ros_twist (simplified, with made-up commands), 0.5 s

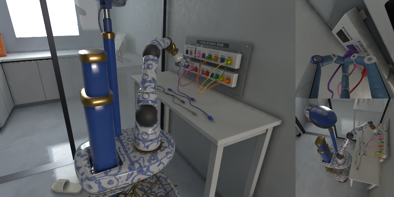R 561 418 117, 65 2 -76, 29 -93 23, 1, tips 0 -10 133, 5 3 130, -8 6 133. Base. Camera -255 -726 443, 37 84 -39, 91 -41 -1

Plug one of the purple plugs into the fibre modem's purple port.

twist: {linear: {x: 0.013, y: -0.002, z: -0.001}, angular: {x: 0.00, y: 0.00, z: 0.00}}
gripper: {position: 0.000}
thumb: {thumb_x: 0.000, thumb_y: 0.006, thumb_z: -0.004}
index: {index_x: -0.006, index_y: -0.002, index_z: -0.006}
middle: {middle_x: 0.006, middle_y: -0.002, middle_z: -0.006}
cmd_vel: {linear: {x: 0.000, y: 0.000}, angular: {z: 0.000}}
